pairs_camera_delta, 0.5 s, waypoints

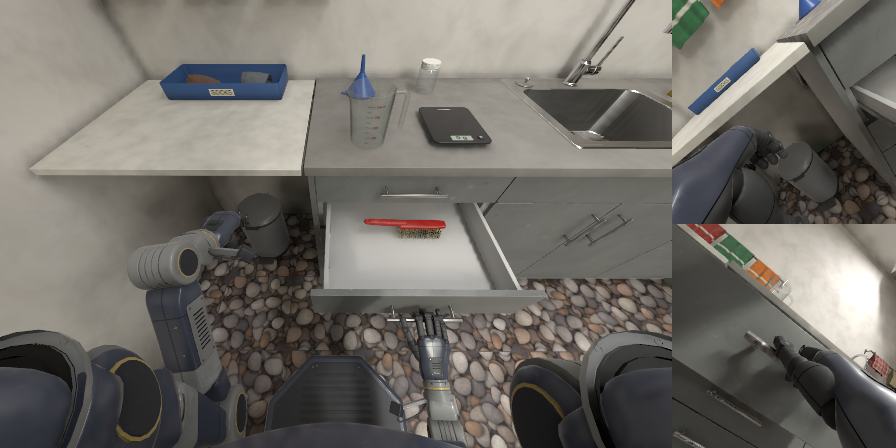R 223 280 635, 0 -37 93, 0 -93 -37, 0, tips 64 96 80, 23 81 105, 5 84 111, -13 79 106, -33 105 101. L -239 39 571, 0 39 92, 0 92 -39, 70, tips 15 -4 124, 21 -89 125, 4 -89 125, -12 -90 122, -27 -88 109. Base. Head 0 52. Camera 664, 0 -62 -79

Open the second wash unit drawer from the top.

R: position x=+0 y=+9 z=-8 rotation rx=+0.5 ry=+0.0 rz=+0.1 thumb thumb_x=+0 thumb_y=+0 thumb_z=+0 index index_x=+0 index_y=-1 index_z=+0 middle middle_x=+0 middle_y=+0 middle_z=+0 ring ring_x=-1 ring_y=+0 ring_z=+0 little little_x=+0 little_y=+1 little_z=+0 | L: position x=+0 y=+0 z=+0 grip=-1 thumb thumb_x=+0 thumb_y=+0 thumb_z=+0 index index_x=+0 index_y=+0 index_z=+0 ring ring_x=+0 ring_y=+0 ring_z=+0 little little_x=-1 little_y=-3 little_z=-1 | base forward=+0 left=+0 turn_left=+0.0
